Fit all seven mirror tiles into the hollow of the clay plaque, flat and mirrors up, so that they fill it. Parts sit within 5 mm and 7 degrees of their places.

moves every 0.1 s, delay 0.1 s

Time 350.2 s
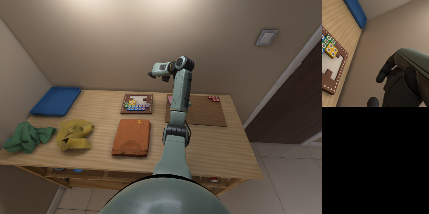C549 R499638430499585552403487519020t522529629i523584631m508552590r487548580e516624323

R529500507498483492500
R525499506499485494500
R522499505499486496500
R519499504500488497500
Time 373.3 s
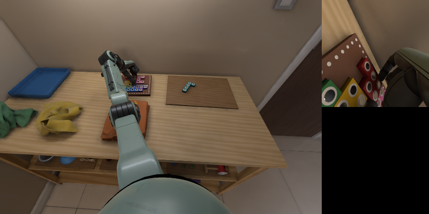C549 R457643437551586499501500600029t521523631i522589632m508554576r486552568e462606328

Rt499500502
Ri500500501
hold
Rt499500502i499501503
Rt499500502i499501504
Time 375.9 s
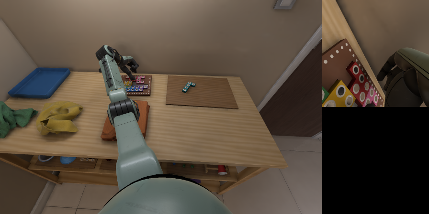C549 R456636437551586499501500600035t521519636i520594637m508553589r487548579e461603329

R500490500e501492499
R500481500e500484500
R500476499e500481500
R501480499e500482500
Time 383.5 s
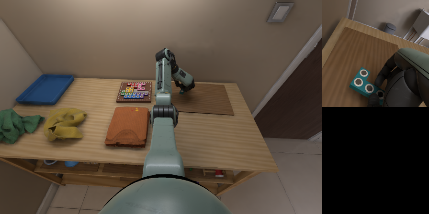C549 R534648417506598518593501462008t523536629i524574631m508553579r487550571e499613332

R472496501505477496500
R468498501504475495500m500501497r500501498
R465499502503473495500r500501498
R464501502502471495500
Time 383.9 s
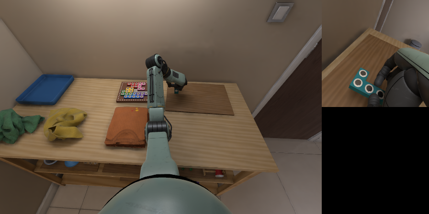C549 R519646418504596527600495503009t523536629i524574631m508554576r487551568e492631320

R464501502501471495500
R464500502500471495500
R463500503499471495500
R464501503500471495500
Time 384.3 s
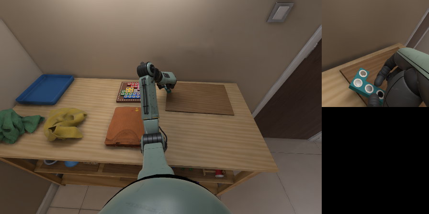C549 R503646419499596527588488546009t522536629i524574631m508554575r487551567e488639313

R464501502501471496500
R463502502500471497500
R464503503499471497500
R464504503498471497500
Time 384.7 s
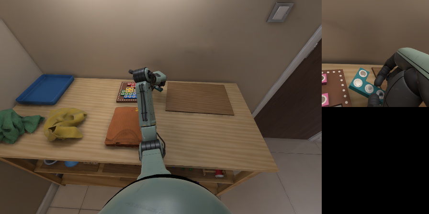C549 R487647420494597525558483580009t522536629i524574631m508554575r487551567e487644308

R464506503495471498500
R465507503493472499500
R469506504492474501500
R475505503491478502500
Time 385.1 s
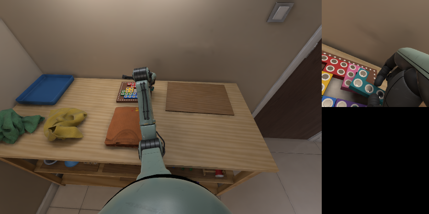C549 R471650421489599512519491598009t522536629i524574631m508554575r487551567e486641311

R482503502492484502500
R488503501494490502500
R494501501497494502500
R498500500
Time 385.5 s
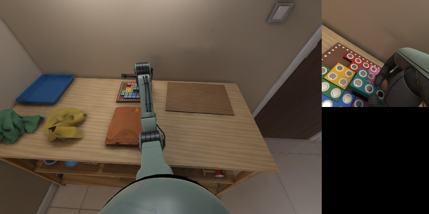C549 R465651421486599501501500600009t522536629i524574631m508554575r487551567e487636316

hold
hold
hold
R500501501499500501500
R500503501499500503500
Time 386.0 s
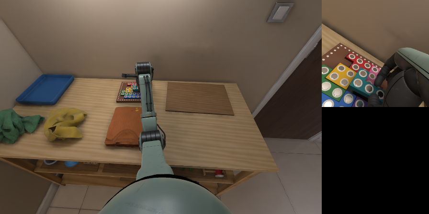C549 R465651421486599500501500600009t522536629i524574631m508554575r487551567e487636316

R500505500499500505500
R501506500499501505500
R501505500
R501505500500500501500
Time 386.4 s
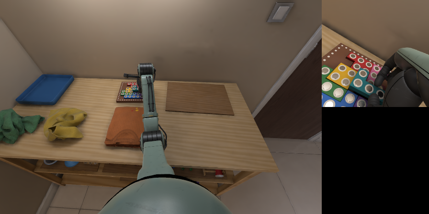C549 R464653421480598499502501600009t522536629i524574631m508554575r487551567e489637315

R500505500
R500505500
hold
R499502500
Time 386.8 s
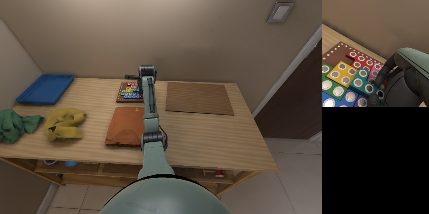C549 R464655421479598499502501600009t522536629i524574631m508554575r487551567e489637315

R499503500
R500505499
R500504499
R500502500
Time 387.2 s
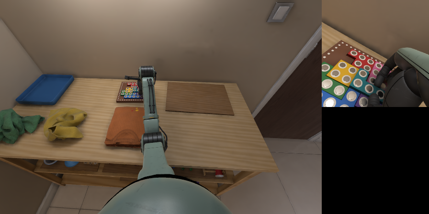C549 R464657421479598499502501600009t522536629i524574631m508554575r487551567e489638314

hold
hold
Ri502486492
Rt501507497i501493497
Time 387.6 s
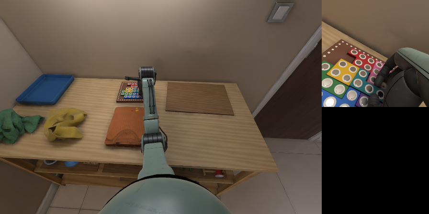C549 R464657421479598499502501600009t522536629i524574631m508554575r487551567e489638314

Rt500499500i501500500
Ri501501500
Ri500501500
Rt500498500i499502500m500500501r500500501
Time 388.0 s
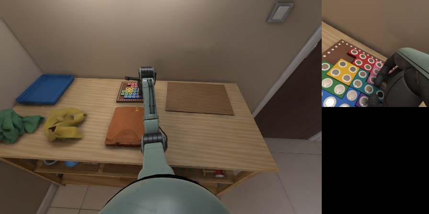C549 R464657421479598499502501600010t522535629i525575631m508554575r487551567e489638314

Rt500496500i499506500m500499506r500498506
Rt500497500m500498509
Rt500499499i499504499m500498509r500499506
Rm500500507r500499507
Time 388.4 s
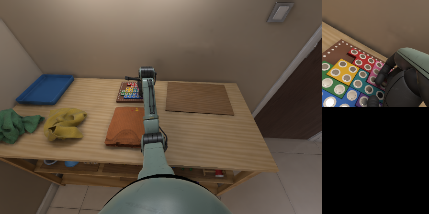C549 R464657421479598499502501600015t522532629i524580631m508552583r487549573e489638314

Rt500501500m500501505r500499506
hold
Rr500500502
Rm500500501
hold
Rt500499500
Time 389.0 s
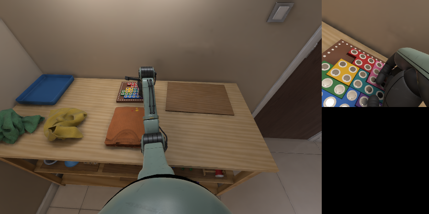C549 R464657421479598499502501600014t522533629i523580630m508553589r487548580e489638314

R500499500t500495500i500504500
R500497500t500492500i499507500
R500490500t499490502i498510502
R500483500501499499500t496489508i498510508
R501475499503498498500t496489513i498510512
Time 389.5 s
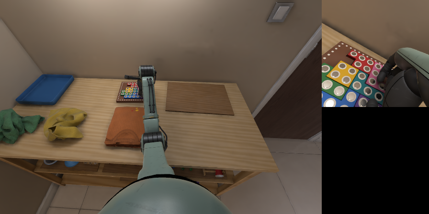C549 R464653421480598500501501600030t521522632i521591634m508553589r487548580e489637315

R501470497505496496500t498491515i498510515
R502467493506494495500t500493511i499506510
R504467486507493495500
R506468482507492494500t500497502
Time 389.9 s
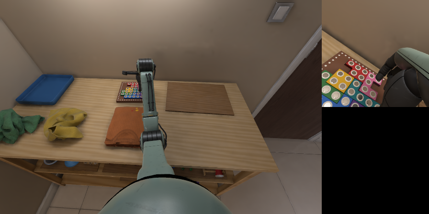C549 R466639418486599508493491599046t519512647i519601648m508553589r487548580e488636315

R507468479507492494500t500498500
R507472478507493494500t501500500
R507478477506494495500
R507486479504495496500t500501500
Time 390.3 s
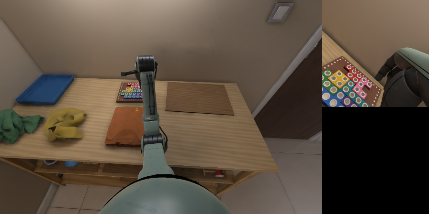C549 R468628410493598517482482597047t520511648i519601648m508553589r487548580e489638314

R507493482
R505499486500499499500
R502500492
R500500497
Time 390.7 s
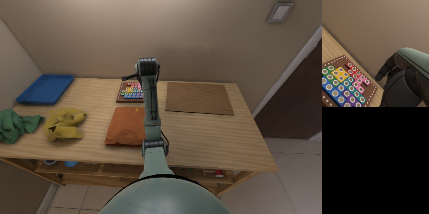C549 R471625403496598520478479595046t520511648i519601648m508553589r487548580e490642310

R500500499
hold
hold
hold
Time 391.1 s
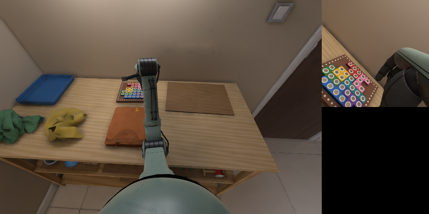C549 R471625403496598520478480596046t520511648i519601648m508553589r487548580e490642310

hold
hold
hold
hold
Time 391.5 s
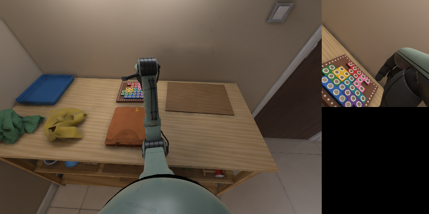C549 R471625403496598520478480596046t520511648i519601648m508553589r487548580e490642310

done
